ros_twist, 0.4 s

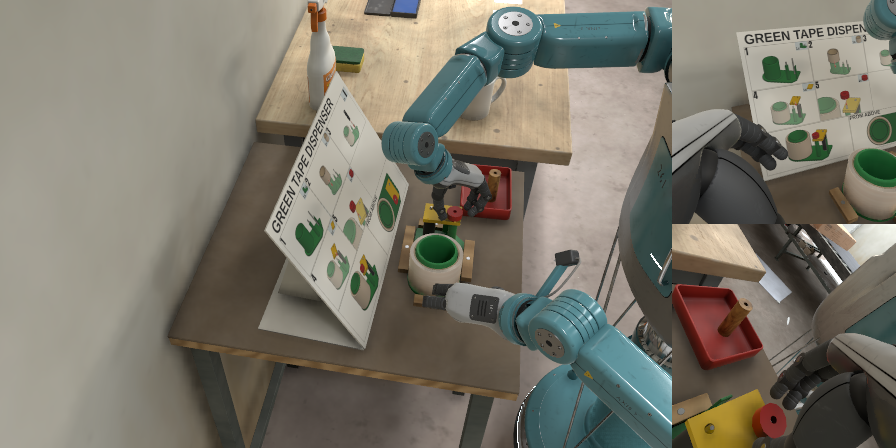R 456 -94 106, -1 1 -100, -96 -27 0, 37, tips 15 21 124, 24 73 126, 7 73 125. L 474 163 177, -12 -60 -79, -98 20 0, 84, tips 15 3 124, 21 -96 125, 4 -96 125. Base. Camera 653 776 989, 2 -69 -72, -100 0 -3

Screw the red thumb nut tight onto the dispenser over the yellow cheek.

right_twist: {linear: {x: 0.002, y: 0.000, z: -0.002}, angular: {x: -0.01, y: 0.02, z: 0.62}}
right_gripper: {position: 0.037}
right_thumb: {thumb_x: 0.000, thumb_y: 0.000, thumb_z: 0.000}
right_index: {index_x: 0.000, index_y: 0.000, index_z: 0.000}
right_middle: {middle_x: 0.000, middle_y: 0.000, middle_z: 0.000}
left_twist: {linear: {x: 0.000, y: 0.000, z: 0.000}, angular: {x: 0.00, y: 0.00, z: 0.00}}
left_gripper: {position: 0.085}
left_thumb: {thumb_x: 0.000, thumb_y: 0.000, thumb_z: 0.000}
left_index: {index_x: 0.000, index_y: 0.000, index_z: 0.000}
left_middle: {middle_x: 0.000, middle_y: 0.000, middle_z: 0.000}
cmd_vel: {linear: {x: 0.000, y: 0.000}, angular: {z: 0.000}}
